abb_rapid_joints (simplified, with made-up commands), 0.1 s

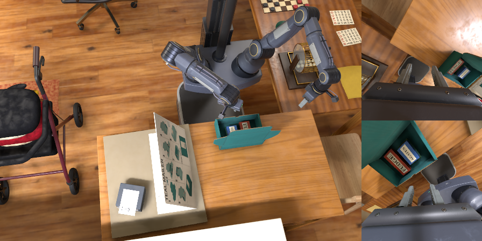R joints 3 28 42 86 -19 86 74, 409 -50 1045, -16 20 -97, -53 -84 -8, 40. L joints 12 9 5 84 -12 83 25, 436 318 1060, 5 -16 -99, 51 -84 16, 50. Torso joints 449. Base. Camera 1101 -427 2575, -39 7 -92, 14 99 2
T_ROB_R: MoveAbsJ [2.6,27.8,41.6,85.8,-19.0,85.9,74.4], v10, fine, tool0;
T_ROB_R: g_MoveTo 39.9;
T_ROB_L: MoveAbsJ [11.6,9.3,5.4,83.8,-11.6,82.9,25.1], v10, fine, tool0;
T_ROB_L: g_MoveTo 50.1;
Set_torso [448.5];
Set_base [0.0,0.0,0.0];

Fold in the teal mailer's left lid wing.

T_ROB_R: MoveAbsJ [13.3,19.3,41.0,86.2,-6.4,88.6,74.6], v500, fine, tool0;
T_ROB_L: MoveAbsJ [10.3,20.4,4.2,72.3,-7.0,86.7,38.6], v500, fine, tool0;
